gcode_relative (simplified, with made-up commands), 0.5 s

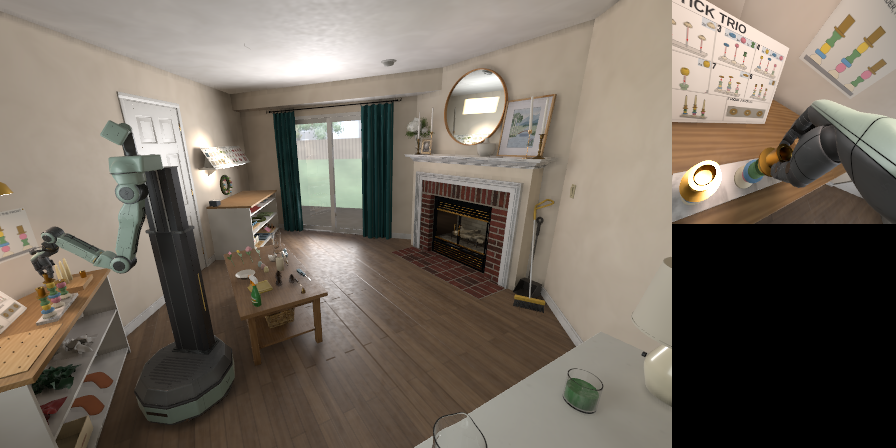R 232 -510 217, -1 0 -100, -9 -100 0, 13, tips 18 33 149, 22 77 150, 8 54 84, -14 50 74. Base. Camera 1353 1292 853, -94 -16 -29, -15 99 -4

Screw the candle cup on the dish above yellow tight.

G91 G1 X0.0 Y0.0 Z0.0 A0.0 B0.0 C0.0 S18.2
M100 (thumb) -15.2 -20.1 4.5
M100 (index) 7.0 19.5 4.9
